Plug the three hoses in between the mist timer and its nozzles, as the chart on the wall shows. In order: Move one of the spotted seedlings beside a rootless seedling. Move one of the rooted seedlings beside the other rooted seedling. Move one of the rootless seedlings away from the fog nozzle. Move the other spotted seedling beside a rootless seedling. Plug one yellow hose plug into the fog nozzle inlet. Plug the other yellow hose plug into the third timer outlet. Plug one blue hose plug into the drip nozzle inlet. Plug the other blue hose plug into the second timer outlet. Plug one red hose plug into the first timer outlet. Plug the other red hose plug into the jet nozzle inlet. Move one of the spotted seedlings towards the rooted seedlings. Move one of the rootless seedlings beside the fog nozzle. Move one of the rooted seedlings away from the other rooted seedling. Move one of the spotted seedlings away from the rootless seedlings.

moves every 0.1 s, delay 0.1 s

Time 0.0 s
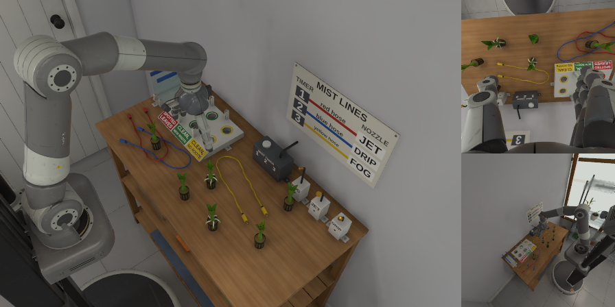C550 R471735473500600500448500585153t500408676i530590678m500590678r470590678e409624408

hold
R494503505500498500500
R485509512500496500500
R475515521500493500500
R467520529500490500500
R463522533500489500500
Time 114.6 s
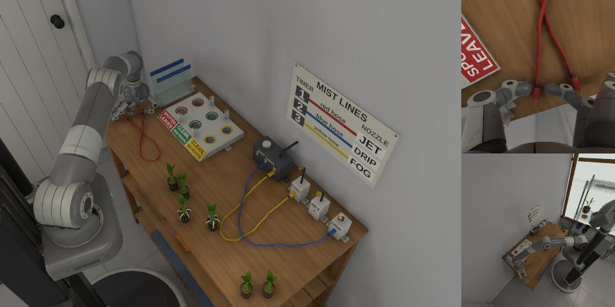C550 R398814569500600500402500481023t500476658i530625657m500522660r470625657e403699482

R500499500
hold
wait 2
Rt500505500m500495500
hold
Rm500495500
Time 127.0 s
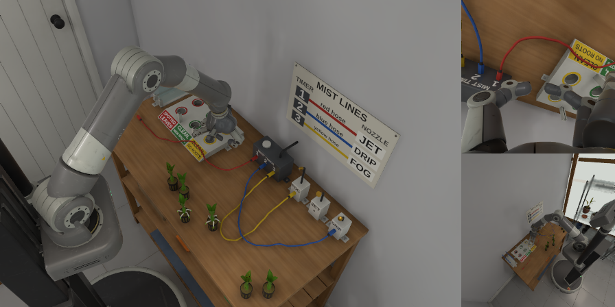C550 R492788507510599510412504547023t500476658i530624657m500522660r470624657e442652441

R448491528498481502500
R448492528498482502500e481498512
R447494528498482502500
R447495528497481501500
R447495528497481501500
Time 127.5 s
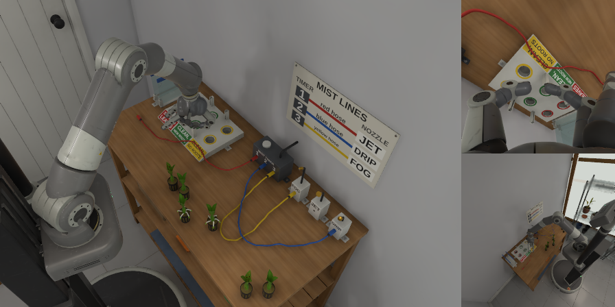C550 R459783524503600509400503508023t500476658i530624657m500522660r470624657e430650448

R447495528498482501500
R447495528498482501500
R447495528498481500500
R447495528498481500500
R446496528498482500500
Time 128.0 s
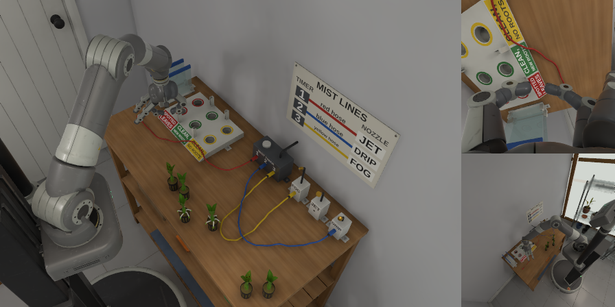C550 R429780539500600504404502472023t500476658i530624657m500522660r470624657e421655457

R448496527498482500500
R452497524498483500500
R459499521499486500500
R467500516499489500500
R477500511499492500500
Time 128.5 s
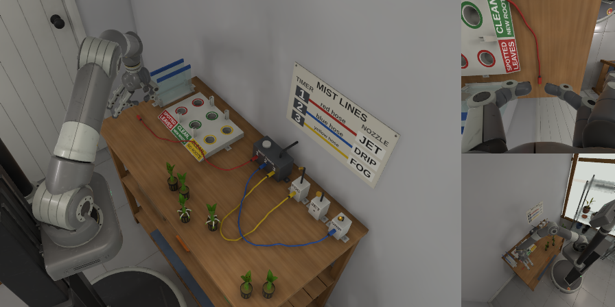C550 R403779552500600500417500443023t500476658i530624657m500522660r470624657e411663466

R489500506500496500500
hold
hold
hold
R500500500
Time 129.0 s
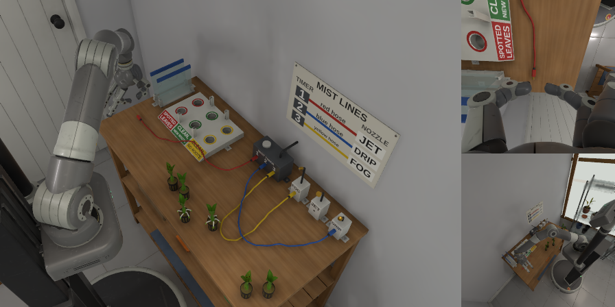C550 R399779555500600500421500439023t500476658i530624657m500522660r470624657e409664468

hold
hold
R500510503500501500500
R500521506
R500532508500502500500
R500537508
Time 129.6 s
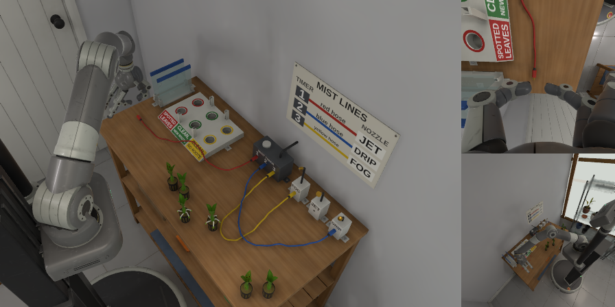C550 R399785557500600500420500440023t500476658i530624657m500522660r470624657e409670471

R500541506500501500500e495527514
R500542504501501500500
R500540502
R500535500
R500526500
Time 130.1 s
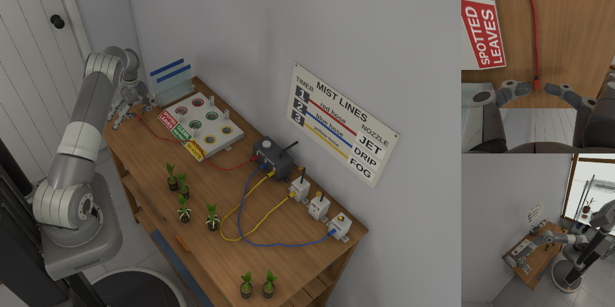C550 R399806559500600499419500442023t500476658i530624657m500522660r470624657e408683477

R499517500
R499508499
R500503499
hold
hold
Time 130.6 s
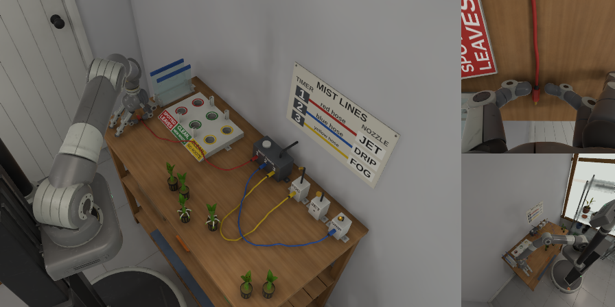C550 R399814559500600500419500442023t500476658i530624657m500522660r470624657e408688479

R500499500t500504500m500496500
Rt500505500m500495500
hold
Rt500504500m500495500
Rt500503500m500495500
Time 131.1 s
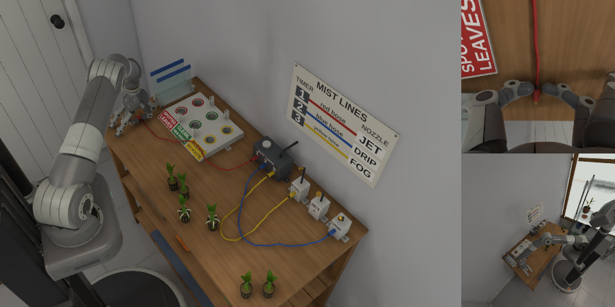C550 R399814559500600500419500442013t500481658i530624657m500517660r470624657e408688479

Rt500503500m500495500
Rt500504500m500495500
Rt500504500m500495500
Rt500504500m500495500
Rt500501499m500497498r500500501
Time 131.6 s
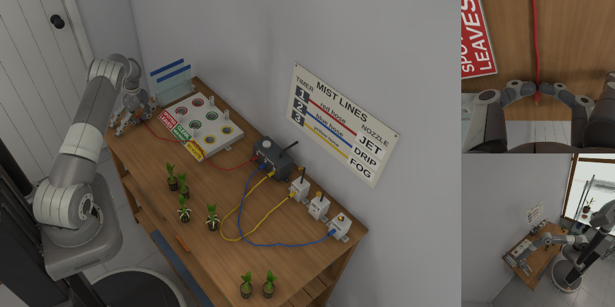C550 R399814559500600500419500442004t500484659i530624657m500511661r470624657e408688479

Rt500503497i500494505m500492495r500497503
Rt500506495i500493506m500488492r500493506
Rt500507495i500492506r500490508
Rt500508496i500492506m500488493r500492506
Ri500492506r500494504
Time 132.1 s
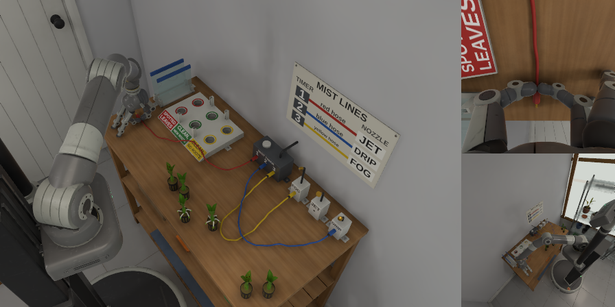C550 R399814559500600500419500442000t500485657i530616664m500509659r470614666e408688479

Ri500492505
Rt500508496i500492505m500487493r500497502
Ri500492505
Ri500492505r500499501
hold
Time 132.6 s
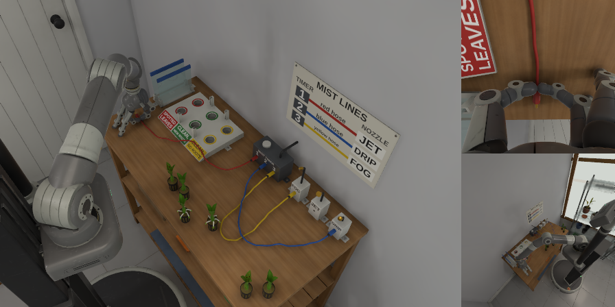C550 R398813559498600499419498442000t500486658i530609669m500509660r470609670e408688479

Ri500492505
R502500501
R502490501
R502478500501501499500
R502464499
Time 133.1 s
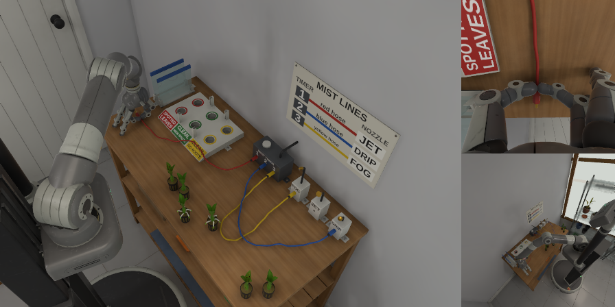C550 R399809559499600500418499442000t500486658i530601674m500509660r470609670e409685477

R504455498500502500500t500509495i500497501m500487492
R507448497500504500500
R509444496500506501500
R512443494500507502500i500497501r500499500
R515443493501509502500
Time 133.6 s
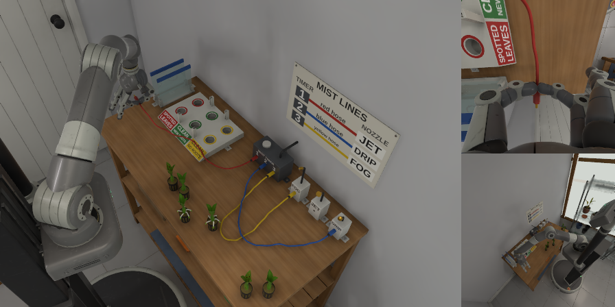C550 R402784558498600501414499448000t500486658i530598675m500509660r470608670e410670471

R517444492501511502500
R519444490500512503500i500498501m500486492r500495503
R522446488501513504500r500493504
R525448487502514504500
R527449485502516503500
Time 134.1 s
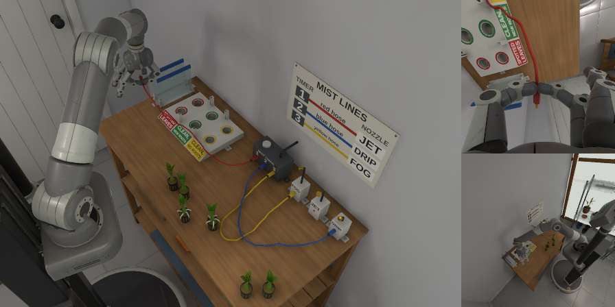C550 R414750552493600506404495471000t500486658i530595676m500509660r470601674e416649454

R528451484502517503500r500497501
R531455481503518504500e502476470
R534458478504518504500r500497501
R536461474504518504500r500496501
R537465472505519504500
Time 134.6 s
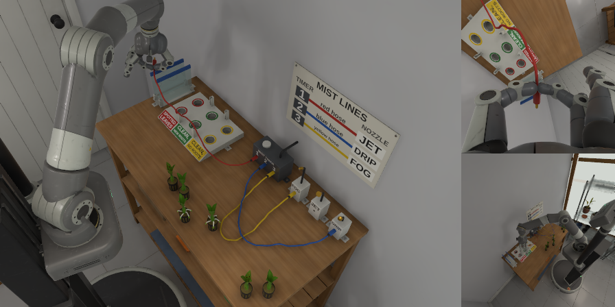C550 R432726541490598517401489504000t500486658i530594676m500509660r470596675e417635436

R539471469505519503500
R540477465505518503500
R541483462505517503500
R542488461504516502500
R541494459503514502500
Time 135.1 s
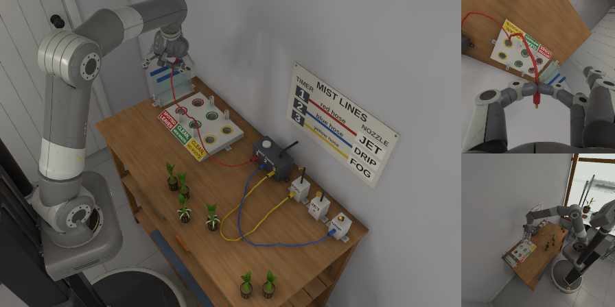C550 R452714524492595529408482534000t500486658i530594676m500509660r470594676e416627419

R540499458502513503500
R540502457501512503500
R539504457501510503500
R538508457500508504500
R538512457500507504500
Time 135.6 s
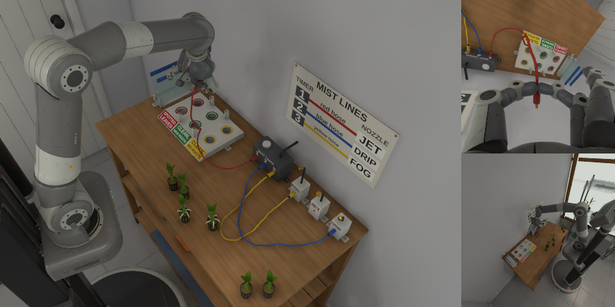C550 R477715498494594534420475554000t500486658i530594676m500509660r470594676e416623406

R539516458500507503500
R538517458499506503500
R537519459499505503500
R537523461500504503500e521507501
R537525462500504503500
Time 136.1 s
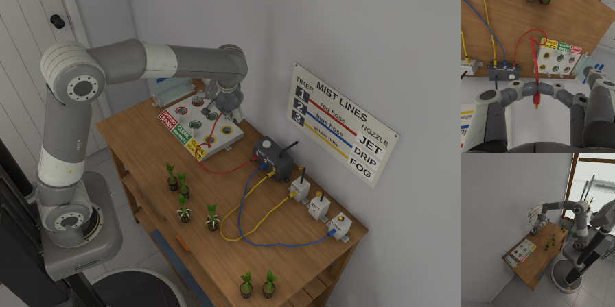C550 R498726476491593535427470562000t500486658i530594676m500509660r470594676e425625404

R537527463499504503500
R537528463500503503500
R536530464500503503500
R536532466500503502500
R536534468500502501500
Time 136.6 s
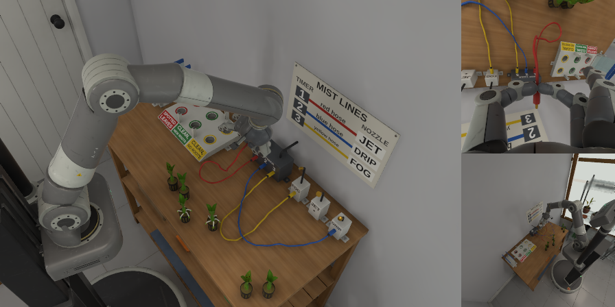C550 R518742456487593536433465566000t500486658i530594676m500509660r470594676e443634403

R535535469501502501500
R535536470501502502500
R535538471500502502500e536530496
R534539474500502501500e534533495
R533541476501502500500e533536493
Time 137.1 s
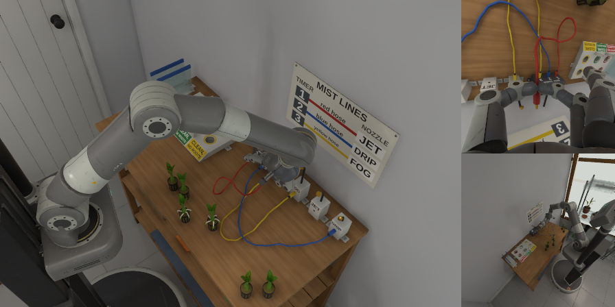C550 R538763440484592537437462568000t500486658i530594676m500509660r470594676e464650400

R532543477501502500500
R531545480500502500500
R530548483500502500500
R528549487
R525549491501501500500
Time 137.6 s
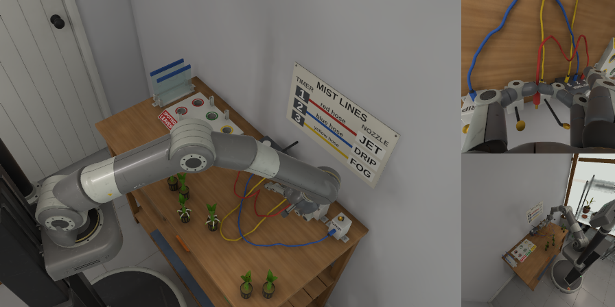C550 R555788429483591538439460569000t500486658i530594676m500509660r470594676e481676396

R520546496
R515541500
R511531503
R507523503
R504512503
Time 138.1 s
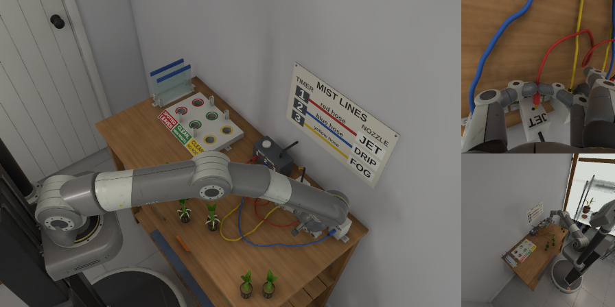C550 R563809429483590539440459569000t500486658i530594676m500509660r470594676e488698395

hold
hold
hold
R500500500
hold
Rt500510494i500501499m500484490r500501500
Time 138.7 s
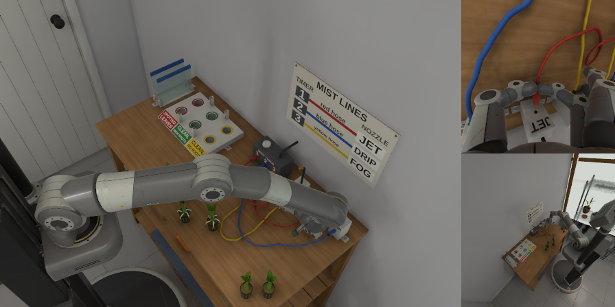C550 R563810429484591539440460569000t500486658i530594676m500509660r470594676e488699395

R502500502t500513492m500479486
R505500504501500500500t500514492i500501500m500478485
R505500504
R505500504i500499500r500499500
R505499504t500514491
R505500503m500477484
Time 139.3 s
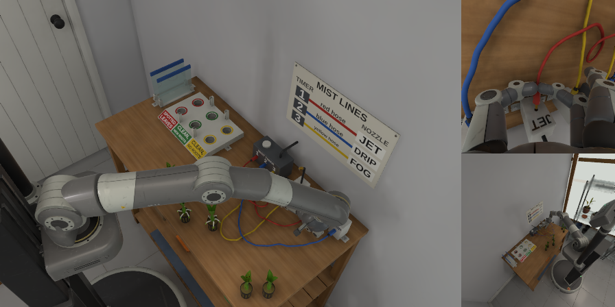C550 R565809431484590540440459569000t500487658i530594676m500509660r470595676e489703396

R504499502501500499500
R503497502501500498500
R503496502
hold
hold
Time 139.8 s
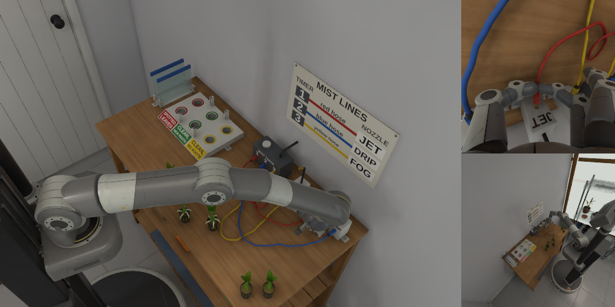C550 R566810431485590540439459568000t500487658i530594676m500509661r470594676e489703395

R503493501503500496500
R504489501506499494500e497481493
R505487502506499494500
R507489505504500495500
R509490507
